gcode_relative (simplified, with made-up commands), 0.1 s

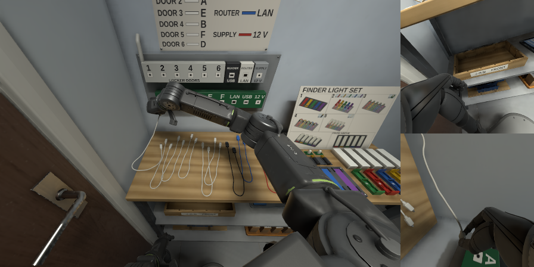R 683 -85 1004, 64 -30 -71, 42 91 0, 2, tips 13 29 104, 14 48 106, 5 38 53, -9 35 47, -18 35 43. L 265 16 661, -23 -32 -92, -97 13 20, 81, tips 13 10 103, 18 -89 104, 3 -90 105, -11 -90 102, -24 -88 86. Base. Head -24 40. Camera 130 -35 1327, 70 -31 -64, -41 -91 0

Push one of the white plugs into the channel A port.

T1 G91 G1 X5.0 Y-2.3 Z3.1 A0.0 B0.0 C0.0 S0.0
